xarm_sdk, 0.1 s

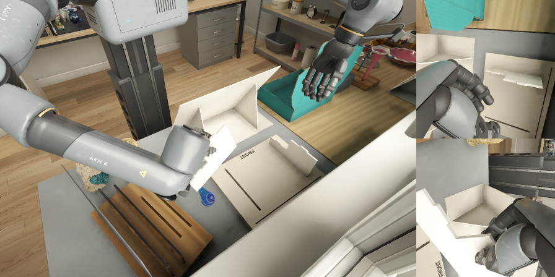R 465 -77 202, 12 73 -67, -97 -7 -24, 0, tips 17 40 123, 24 56 125, 6 56 124, -13 55 121. L 592 221 310, 29 -67 -68, 58 -44 68, 24, tips 17 -26 123, 25 -67 125, 6 -67 125, -14 -67 121. Base. Camera 755 -336 665, -51 45 -73, 66 75 0
right.set_servo_cartesian([464.9, -77.3, 202.5, -160.0, 44.4, -71.4])
right.set_gripper_position(0)
right.move_thumb(16.7, 39.8, 123.4)
right.move_index(24.3, 55.7, 124.8)
right.move_middle(5.6, 55.5, 123.9)
right.move_ring(-13.3, 54.8, 120.6)
left.set_servo_cartesian([592.2, 220.5, 310.0, 134.8, 15.3, 38.0])
left.set_gripper_position(216)
left.move_thumb(16.9, -26.1, 123.5)
left.move_index(25.3, -67.1, 124.7)
left.move_middle(5.6, -66.8, 124.5)
left.move_ring(-14.4, -67.2, 120.8)
base.move(0.0, 0.0, 0.0)

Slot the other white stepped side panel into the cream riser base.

right.set_servo_cartesian([470.5, -67.1, 200.6, -164.1, 47.3, -82.4])
right.move_thumb(24.8, 79.9, 99.3)
right.move_index(22.2, 31.1, 111.8)
right.move_middle(5.6, 44.7, 118.3)
right.move_ring(-12.4, 49.1, 118.1)
left.set_servo_cartesian([591.1, 237.9, 303.9, 130.6, 20.4, 37.7])
left.set_gripper_position(218)
left.move_thumb(16.9, -25.8, 123.5)
left.move_index(25.3, -67.4, 124.7)
left.move_middle(5.6, -66.5, 124.3)
left.move_ring(-14.4, -66.4, 120.7)
